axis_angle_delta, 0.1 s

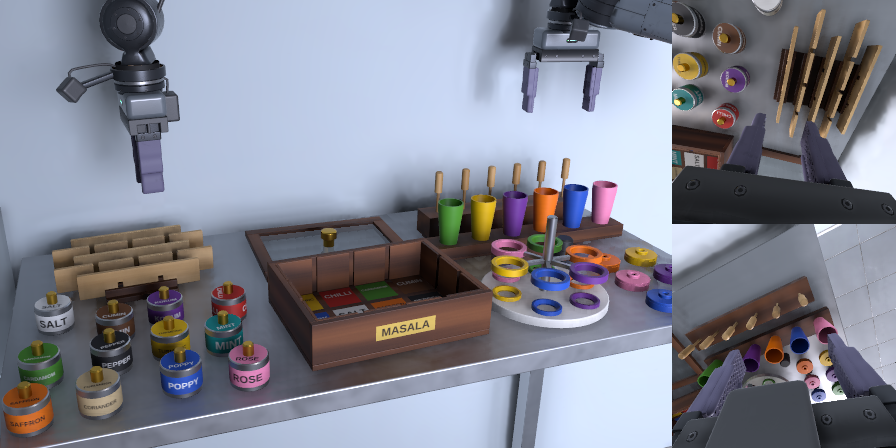R 377 -5 217, 0 0 -100, 0 -100 0, 94. L 163 644 171, 0 -1 -100, 95 31 0, 41. Base. Camera -786 469 479, 92 -8 -37, -8 -100 0

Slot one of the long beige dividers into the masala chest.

right position: 0.0 0.0 0.0
left position: 0.6 3.6 -3.1; rotation: 0.98 -0.16 -0.10 0.3
base: 0.0 0.0 0.0
